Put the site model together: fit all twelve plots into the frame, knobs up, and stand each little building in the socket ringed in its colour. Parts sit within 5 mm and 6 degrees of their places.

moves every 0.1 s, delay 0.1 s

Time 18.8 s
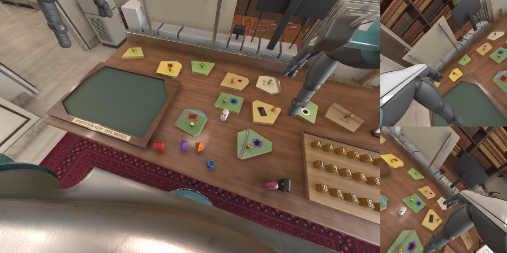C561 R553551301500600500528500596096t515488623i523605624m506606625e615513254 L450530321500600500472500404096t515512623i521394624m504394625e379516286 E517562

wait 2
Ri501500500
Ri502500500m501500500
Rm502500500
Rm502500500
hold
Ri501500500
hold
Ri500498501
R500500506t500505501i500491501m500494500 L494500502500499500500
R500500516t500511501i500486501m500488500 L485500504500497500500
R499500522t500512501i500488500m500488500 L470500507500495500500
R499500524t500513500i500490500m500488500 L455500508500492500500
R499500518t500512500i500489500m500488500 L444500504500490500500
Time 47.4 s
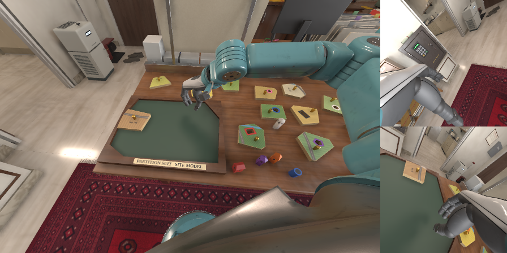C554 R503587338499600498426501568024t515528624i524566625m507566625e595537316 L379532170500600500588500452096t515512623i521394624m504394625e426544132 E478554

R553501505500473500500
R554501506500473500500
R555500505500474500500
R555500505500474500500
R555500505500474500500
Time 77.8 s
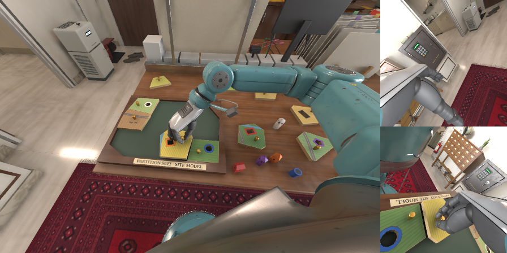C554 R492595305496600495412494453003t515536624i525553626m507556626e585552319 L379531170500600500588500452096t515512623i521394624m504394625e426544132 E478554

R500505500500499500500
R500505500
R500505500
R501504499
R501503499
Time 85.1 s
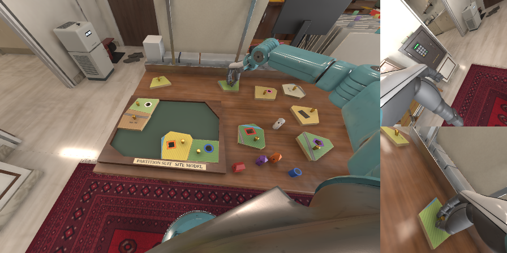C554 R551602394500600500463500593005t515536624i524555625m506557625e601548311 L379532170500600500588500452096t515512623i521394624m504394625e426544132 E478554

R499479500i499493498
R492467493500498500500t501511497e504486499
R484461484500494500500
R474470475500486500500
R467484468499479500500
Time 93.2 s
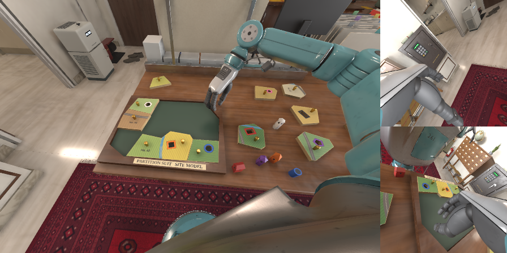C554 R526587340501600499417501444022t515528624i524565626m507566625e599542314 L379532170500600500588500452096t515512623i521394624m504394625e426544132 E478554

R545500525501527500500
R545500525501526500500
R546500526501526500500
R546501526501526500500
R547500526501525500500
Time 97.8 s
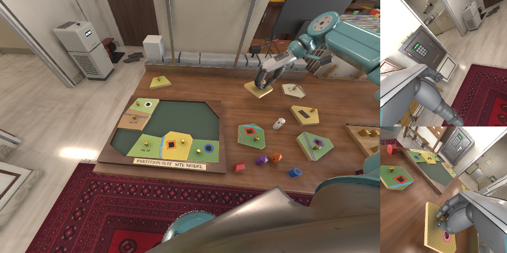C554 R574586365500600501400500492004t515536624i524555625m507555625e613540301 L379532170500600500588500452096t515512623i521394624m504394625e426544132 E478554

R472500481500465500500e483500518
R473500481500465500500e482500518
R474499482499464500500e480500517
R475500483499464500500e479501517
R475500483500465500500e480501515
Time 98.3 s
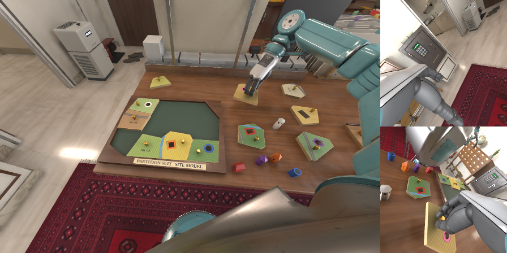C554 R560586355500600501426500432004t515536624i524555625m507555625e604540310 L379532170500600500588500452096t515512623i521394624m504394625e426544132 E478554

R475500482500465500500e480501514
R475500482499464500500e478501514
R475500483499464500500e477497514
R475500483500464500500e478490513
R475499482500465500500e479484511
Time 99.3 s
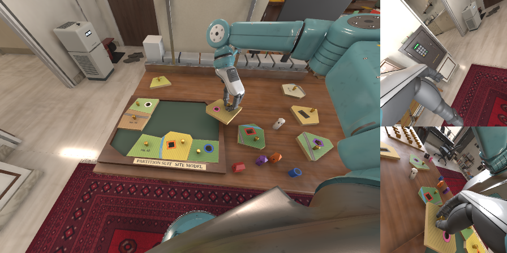C554 R533586336500600501548501412004t515536624i524555625m507555625e580530323 L379532170500600500588500452096t515512623i521394624m504394625e426544132 E478554

R470503479499468500500e466484505
R471508480499470500500e465489504
R473514482500473500500e468496503
R482517488500481500500e478502502
R492516494500488501500
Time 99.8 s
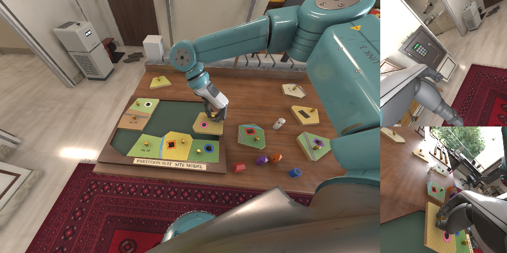C554 R518590325500600500587500451004t515536624i524555625m507555625e561522325 L379532170500600500588500452096t515512623i521394624m504394625e426544132 E478554

R498509498
R499503499
R499500500500500500500
hold
hold
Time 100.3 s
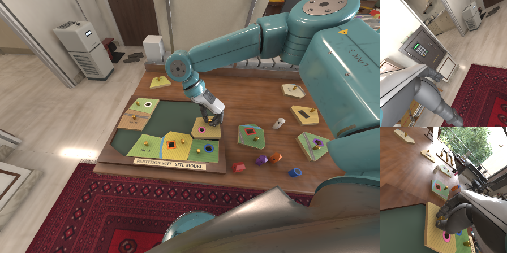C554 R517594324500600500590500457004t515536624i524555625m507555625e558524325 L379532170500600500588500452096t515512623i521394624m504394625e426544132 E478554

R500500500499502500500
R500500501497503501500
R500501501497504501500
R499501501497504500500
R499501501497503500500
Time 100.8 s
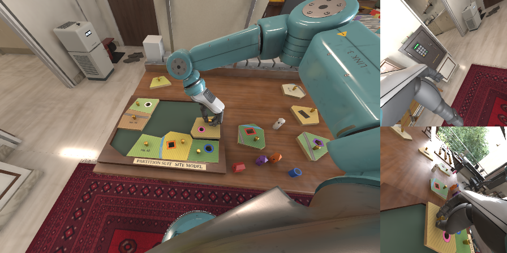C554 R516594324499600497588499453004t515536624i524555625m507555625e559525326 L379532170500600500588500452096t515512623i521394624m504394625e426544132 E478554

R499501501497503501500
R500503500
R500504500
R500505500
R500505500
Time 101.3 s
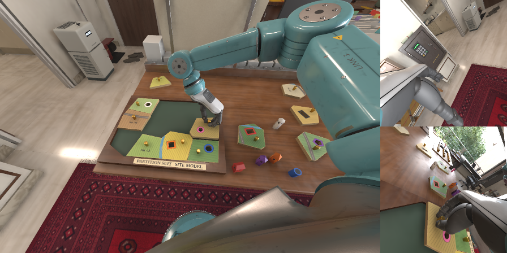C554 R516596324498600494587498450004t515536624i524555625m507555625e559527326 L379532170500600500588500452096t515512623i521394624m504394625e426544132 E478554

R500505500
R500505500
R500504499
R501503498
R501502497
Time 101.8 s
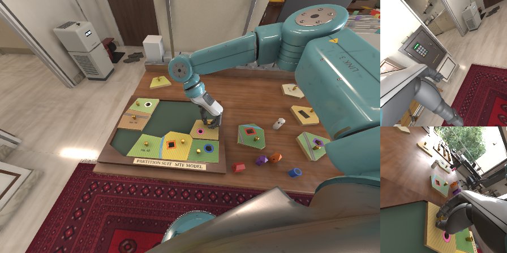C554 R516598324498600494587498450004t515536624i524555625m507555625e558528326 L379532170500600500588500452096t515512623i521394624m504394625e426544132 E478554

hold
R500500499
R500500499
hold
hold
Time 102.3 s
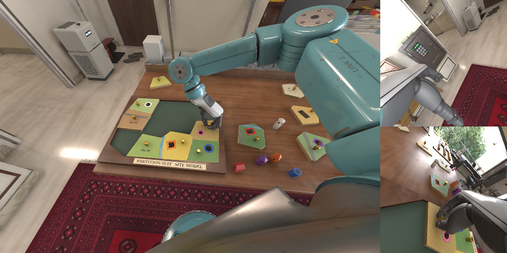C554 R516599323498600494587498450004t515536624i524555625m507555625e559529326 L379532170500600500588500452096t515512623i521394624m504394625e426544132 E478554

Rt502509497i499495498m499496498
Rt501503499i500498499m500499499
Rt500499500i500501500m500501500
Rt500499500i500501500m500502500
Rt500498500i499502500m500502500
Rt500498500i500503500m500502500
Rt500494500i500508500m500507500
Rt500492500i500510500m500508500
Rt500494500i499507500
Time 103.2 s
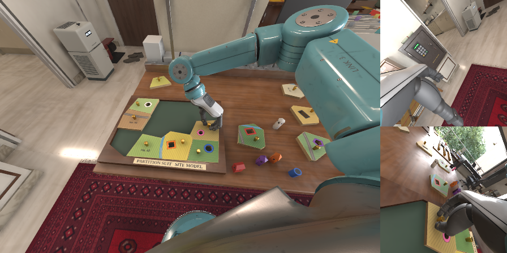C554 R516599323498600494587498450016t515531624i524562625m506562625e559529326 L379532170500600500588500452096t515512623i521394624m504394625e426544132 E478554

Rt500496500i500502500
hold
hold
R500498500t500501500
R500490500t501505500i499498500m500499500
R502480501500503499500t501510498i499496499m500496499e504487498
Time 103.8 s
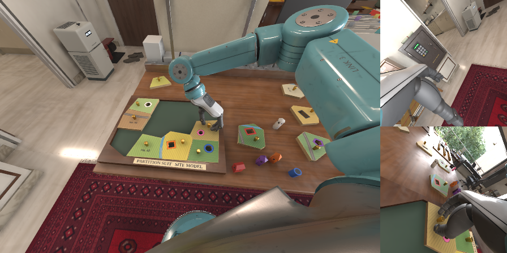C554 R516598323498600494587498450025t515526624i524566625m506566625e559529326 L379532170500600500588500452096t515512623i521394624m504394625e426544132 E478554

R513474507500512499500t501513497i499494498m500494498
R525475514500521500500t500497501i500502501m500501501
R535484518500527500500
R539494520500531500500e541501492
R538498520500533499500i500501500e540501489
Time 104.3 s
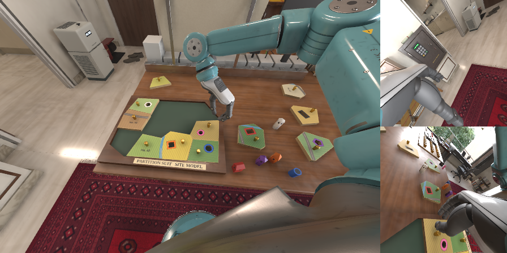C554 R526588328497600495570498429018t515531624i524564626m506564625e571524324 L379532170500600500588500452096t515512623i521394624m504394625e426544132 E478554

R536500519501534499500e535503489
R535500518501535499500e535506487
R535500518500535499500e532504486
R533500517500536499500
R532500517500536499500
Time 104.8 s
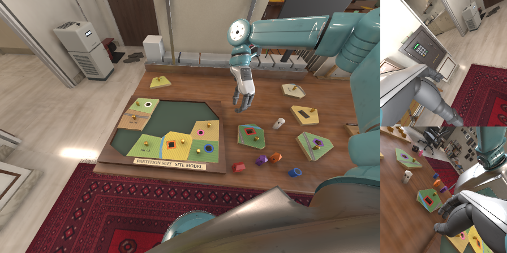C554 R545587339495600498513498401022t515528624i524565626m506565626e590526318 L379532170500600500588500452096t515512623i521394624m504394625e426544132 E478554

R531500516500536500500
R531500516500536500500
R530500516500537499500e524502481
R530500516500537499500
R530500516500536499500
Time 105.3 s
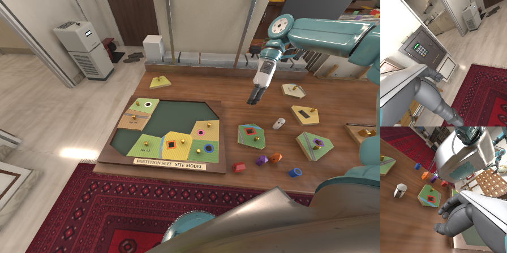C554 R562587348496600500447498415022t515528624i524565626m506565626e604529309 L379532170500600500588500452096t515512623i521394624m504394625e426544132 E478554

R530501515500536499500
R529500515500537499500
R529500516500537499500
R529500516500537500500
R530500516500537500500
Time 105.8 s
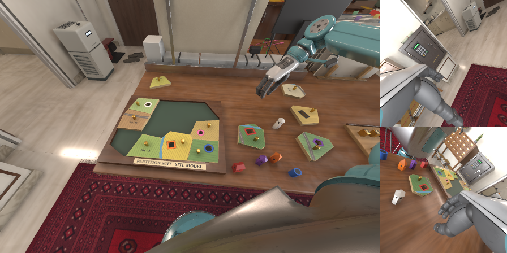C554 R578587357498600502405499468022t515528624i524565626m506565626e615532299 L379532170500600500588500452096t515512623i521394624m504394625e426544132 E478554

R530500516500537500500
R530500516500537499500
R530500516500536499500
R531499517500536500500
R532500517500536500500
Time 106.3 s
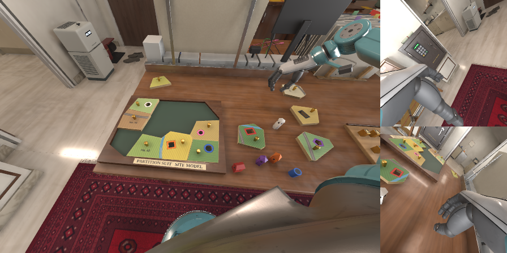C554 R594587366500600502407500535022t515528624i524565626m506565626e622536289 L379532170500600500588500452096t515512623i521394624m504394625e426544132 E478554

R533500517500536500500
R534500518500536500500
R535501518500535500500
R536501519500534500500
R537502520500533500500
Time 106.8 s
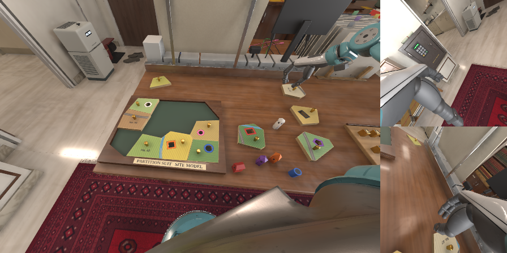C554 R612587375500600501449499586022t515528624i524565626m506565626e625537284 L379532170500600500588500452096t515512623i521394624m504394625e426544132 E478554

R537508520499531500500
R534514519499527500500
R523518513500520499500
R512518506500513499500
R504512502500506499500
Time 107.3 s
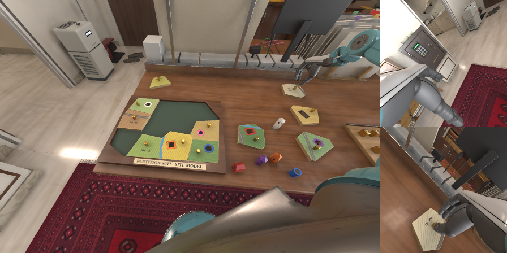C554 R629592385499600500498500600022t515528624i524565626m506565626e622537290 L379532170500600500588500452096t515512623i521394624m504394625e426544132 E478554

hold
hold
hold
R500507500
R501514500
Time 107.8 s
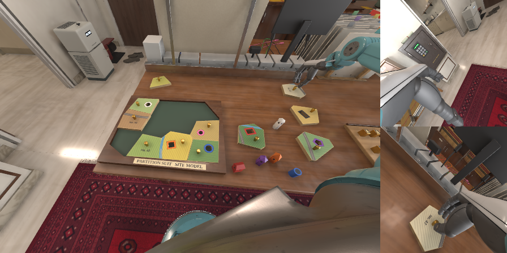C554 R630595385500600500504500600022t515528624i524565626m506565626e621537291 L379532170500600500588500452096t515512623i521394624m504394625e426544132 E478554

R501518499
R501517499
R501510500
hold
hold
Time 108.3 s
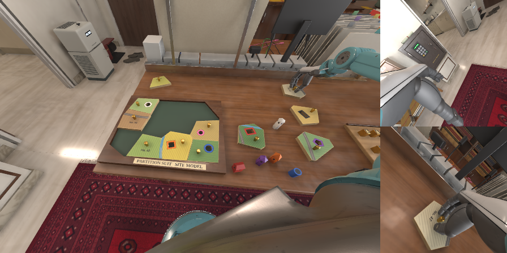C554 R631602385500600500504500600022t515528625i524565626m506565626e620538292 L379532170500600500588500452096t515512623i521394624m504394625e426544132 E478554

Rt500504500i500497500m500497500
Rt500506500i500495500m500494500
Ri500494500
Rt500506500i500494500m500494500
Rt500505500i500494500m500494500
Rt500505500i500494500m500494500
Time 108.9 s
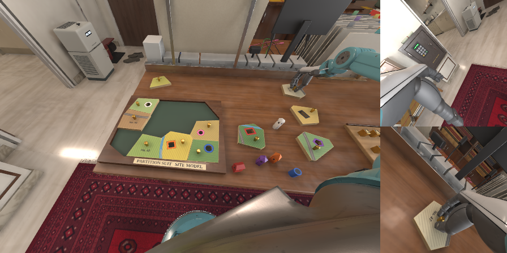C554 R630602385500600500503500600011t515533625i524559626m506559626e620538292 L379532170500600500588500452096t515512623i521394624m504394625e426544132 E478554

Rt500501499m500499499
Rt500507498i499497499m500497498
Rt501512496i499496498m499495497
Rt501516495i499494497m499494497
R500499500i499494497
R500490500i498493497m500494497
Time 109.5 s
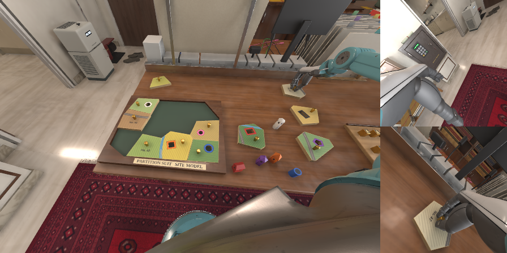C554 R630602385500600500503500600004t515536624i524555626m506555625e620538292 L379532170500600500588500452096t515512623i521394624m504394625e426544132 E478554

R498479500m500493497
R488467496500497500500
R475461490500493500500
R459470484500489500500
R447485479500487500500
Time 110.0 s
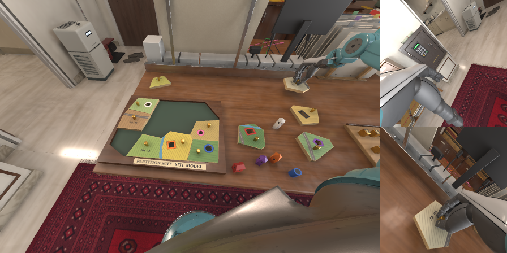C554 R625590383500600500499500600003t515537624i524555625m506555625e623537287 L379532170500600500588500452096t515512623i521394624m504394625e426544132 E478554

R442495477500484500500
R441499477500483501500
R441500477499482501500
R442500477499481501500
R442501478499480501500
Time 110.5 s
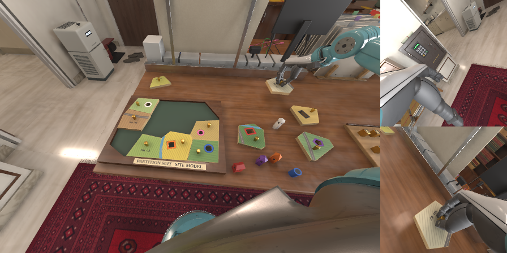C554 R596586371501600501471499596003t515537624i524555625m506555625e627538280 L379532170500600500588500452096t515512623i521394624m504394625e426544132 E478554

R443501478499479501500
R443500478499479500500
R443500478499479500500
R444501478500478501500
R445500478500478501500
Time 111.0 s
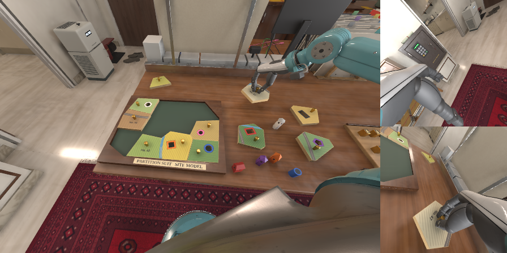C554 R566586359501600500437501578003t515537624i524555625m506555625e625537284 L379532170500600500588500452096t515512623i521394624m504394625e426544132 E478554

R444500478499479501500e488495523
R444500478499480500500e484492527
R444499478500480500500e481489529
R444500478500480501500
R444499478500481501500
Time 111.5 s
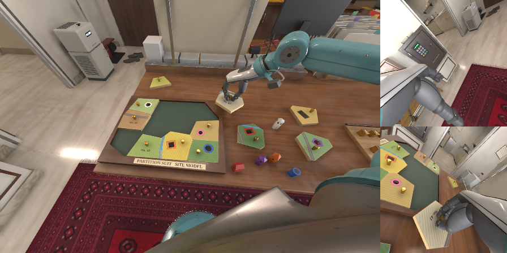C554 R536586347501600500412501548003t515537624i524555625m506555625e617534297 L379532170500600500588500452096t515512623i521394624m504394625e426545132 E478554

R443500477500481500500
R442500477500483500500
R442501477499484501500e459493531
R444506478499486501500e457494528
R450512480500488501500
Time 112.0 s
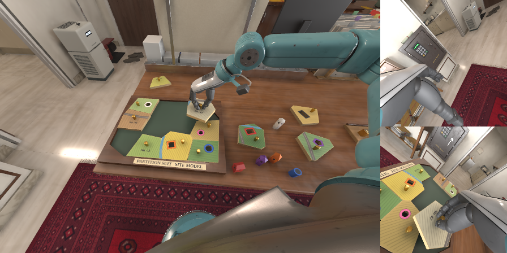C554 R505586334501600500401501517003t515537624i524555625m506555625e598530314 L379532170500600500588500452096t515512623i521394624m504394625e426544132 E478554

R466518487500492500500
R484518494500495500500
R495512498
hold
hold
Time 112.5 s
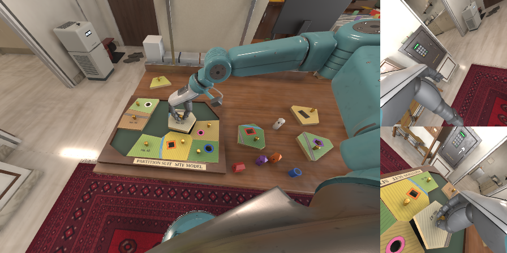C554 R490594328501600500400501503003t515537624i524555625m506555625e584532321 L379532170500600500588500452096t515512623i521394624m504394625e426544132 E478554

hold
hold
hold
R501501500500498500500
R501501500500495500500
R501501500500495500500
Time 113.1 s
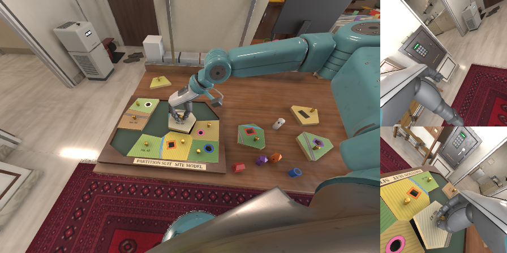C554 R490594328501600500400501501003t515537624i524555625m506555625e584532321 L379532170500600500588500452096t515512623i521394624m504394625e426544132 E478554

R501502500500495499500
R501503500
R500505500m500494498
R500506500
R500506500
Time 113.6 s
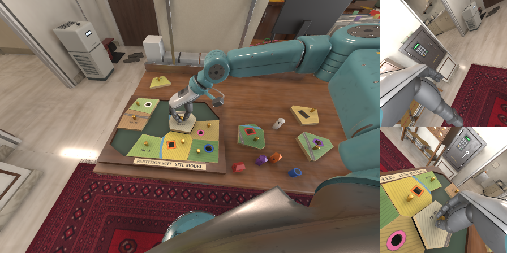C554 R490596328501600500400501495003t515537624i524555625m506555626e583533322 L379532170500600500588500452096t515512623i521394624m504394625e426544132 E478554

R500505500
R500505500
R501504499
R501503498
R501502498
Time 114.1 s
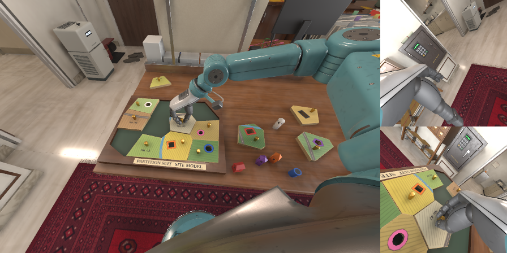C554 R491598328501600500400501495003t515537624i524555625m506555626e583535322 L379532170500600500588500452096t515512623i521394624m504394625e426544132 E478554

R501501498
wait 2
Rt500510497i499494498m500496498
Rt500503499i500498499m500499499
Rt500499500i500501500m500501500
Rt500499500i500502500m500501500
Rt500498500i499502500m500502500
Rt500498500i499502500m500503500
Rt500494500i500506500m500507500
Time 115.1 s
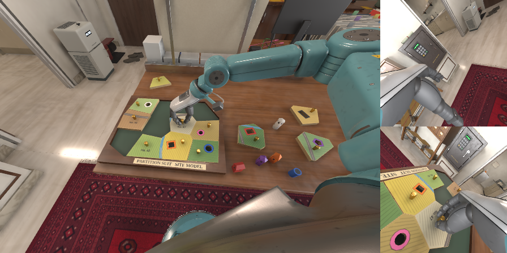C554 R491599327501600500400501495008t515535625i524558625m506558625e584535322 L379532170500600500588500452096t515512623i521394624m504394625e426544132 E478554

Rt500493500i500509500m500510500
Ri500507500m500509500
Ri500503500m500504500
hold
hold
R500498501m500499500
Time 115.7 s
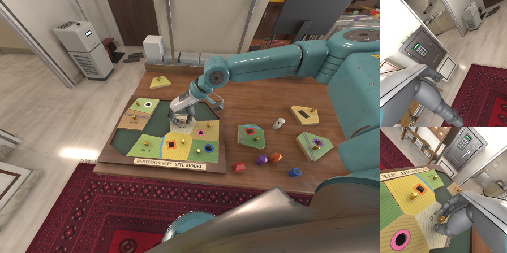C554 R491599327501600500400501495024t515528625i524566625m506567625e584535322 L379532170500600500588500452096t515512623i521394624m504394625e426544132 E478554

R500491500e500492500
R500480500m500499500
R500466500
R500457500500500501500
R500462500
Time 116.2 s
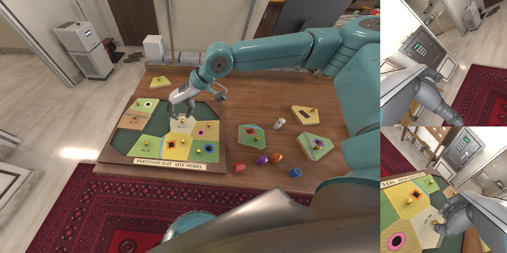C554 R491588327501600500400501495024t515527625i524566625m506566625e585530321 L379531170500600500588500452096t515512623i521394624m504394625e426544132 E478554

R500473500
R500486500
hold
hold
hold
R500500500 B500498499
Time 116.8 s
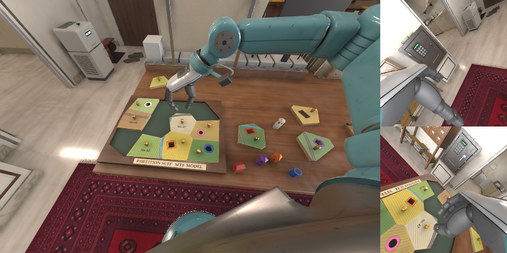C554 R491578327500600500400500495024t515527625i524566625m506566625e586526320 L379531170500600500588500452096t515512623i521394624m504394625e426544132 E478554

B499494497
R501500500500500501500 B497488495
R501500500 B496481492
B495475488
B493469485
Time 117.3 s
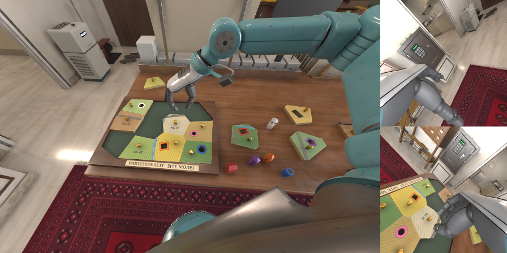C554 R491578327500600500400500495024t515527625i524566625m506566625e584526320 L379532170500600500588500452096t515512623i521394624m504394625e425544131 E478554

B492463483
B490458481
B489453479
B488448477
B488444475
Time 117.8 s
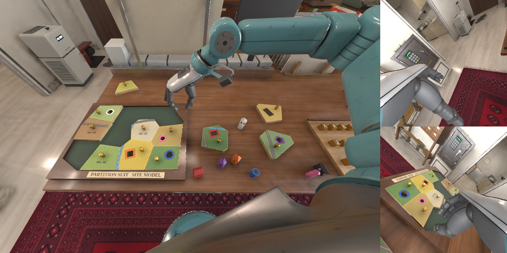C554 R491578327500600500400500495024t515527625i524566625m506566625e582526320 L379532170500600500588500452096t515512623i521394624m504394625e424544131 E478554

B487441472
B485438471
B484435470
B484433469
B484431469
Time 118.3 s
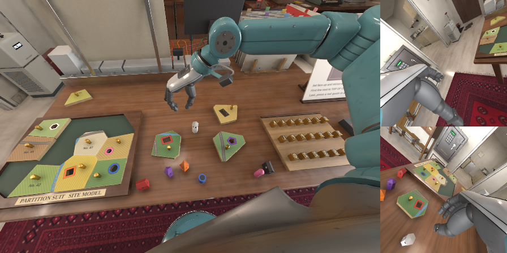C554 R491578327500600500400500495024t515527625i524566625m506566625e581526320 L379532170500600500588500452096t515512623i521394624m504394625e423544130 E478554

B484430469
B484430468
B484431468
B484432469
B484434469
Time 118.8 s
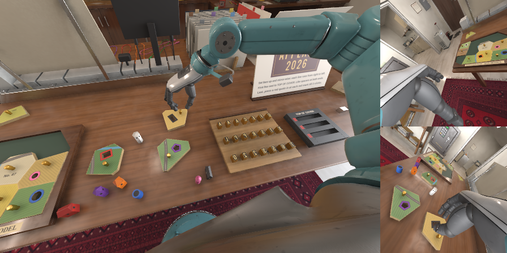C554 R491578327500600500400500495024t515527625i524566625m506566625e581526320 L379531170500600500588500452096t515512623i521394624m504394625e423544130 E478554

B485436470
B486438472
B487441473
B487445474
B488449477
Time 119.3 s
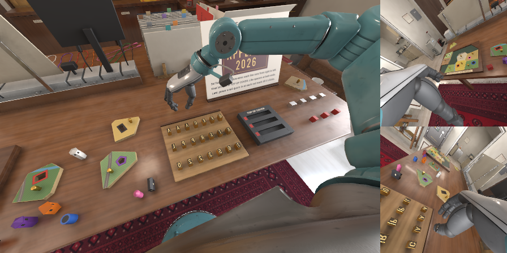C554 R491578327500600500400500495024t515527625i524566625m506566625e581526320 L379531170500600500588500452096t515512623i521394624m504394625e423544130 E478554

B490453479
B491459481
B492464484
B493470486
B495476489
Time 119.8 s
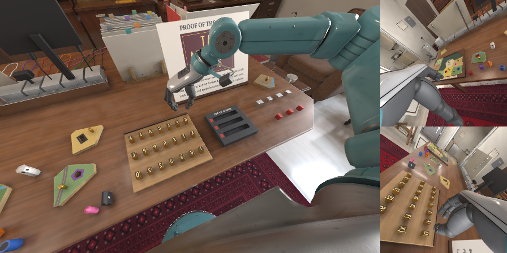C554 R491578327500600500400500495024t515527625i524566625m506566625e583526320 L379531170500600500588500452096t515512623i521394624m504394625e424544131 E478554

B496482492
B498489495
B499495497
hold
hold
